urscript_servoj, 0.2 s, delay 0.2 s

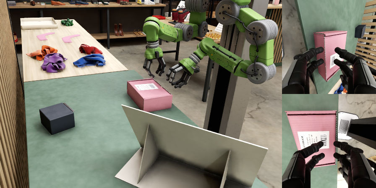R joints -37 -16 94 32 118 156 -38, 385 59 151, -14 -1 -99, -98 -17 14, 25, tips 19 -21 147, 18 20 146, -18 20 147, -18 -20 146. L joints -62 -68 42 131 106 105 32, 305 126 124, 69 9 -72, 71 10 70, 28, tips 19 22 147, 18 -22 147, -18 -22 146, -18 22 147. Torso joints 708. Base. Camera 739 1283 637, -20 -88 -43, -98 21 4
servoj([-0.6506, -0.2815, 1.6369, 0.5572, 2.0516, 2.7302, -0.6669]) # right
rq_move(204) # right
set_thumb([0.019, -0.021, 0.147]) # right
set_index([0.018, 0.020, 0.146]) # right
set_middle([-0.018, 0.020, 0.147]) # right
set_ring([-0.018, -0.020, 0.146]) # right
servoj([-1.0777, -1.1804, 0.7269, 2.2782, 1.8546, 1.8293, 0.5619]) # left
rq_move(198) # left
set_thumb([0.019, 0.022, 0.147]) # left
set_index([0.018, -0.022, 0.147]) # left
set_middle([-0.018, -0.022, 0.146]) # left
set_ring([-0.018, 0.022, 0.147]) # left
set_torso([0.708])
set_base([0.000, 0.000, 0.0000])

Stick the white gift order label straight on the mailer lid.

servoj([-0.6479, -0.2526, 1.6804, 0.4963, 2.0061, 2.7810, -0.7141]) # right
rq_move(166) # right
set_thumb([0.019, -0.030, 0.147]) # right
set_index([0.018, 0.030, 0.147]) # right
set_middle([-0.018, 0.030, 0.147]) # right
set_ring([-0.018, -0.030, 0.146]) # right
servoj([-1.0786, -1.1800, 0.7268, 2.2775, 1.8542, 1.8298, 0.5624]) # left
rq_move(197) # left
set_index([0.018, -0.023, 0.147]) # left
